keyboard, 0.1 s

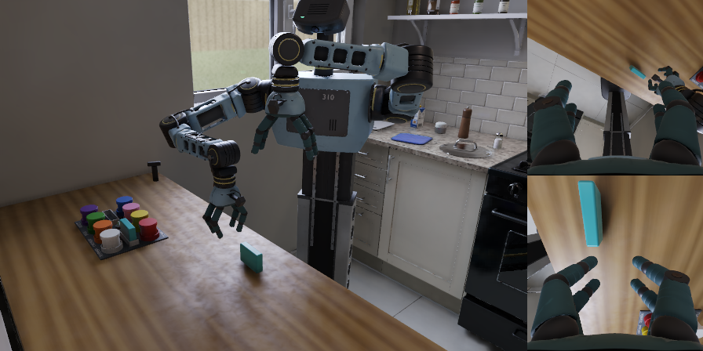R -109 545 1023, -1 100 0, -80 -1 -60, 45, tips 19 -31 131, 19 31 131, -19 31 131, -19 -31 131. L 48 270 890, 0 100 0, -93 0 37, 112, tips 19 66 131, 19 -66 131, -19 -66 131, -19 66 131. Base. Camera 648, 0 35 94, 100 0 0

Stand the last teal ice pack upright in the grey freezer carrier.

R> d18 f2 s10
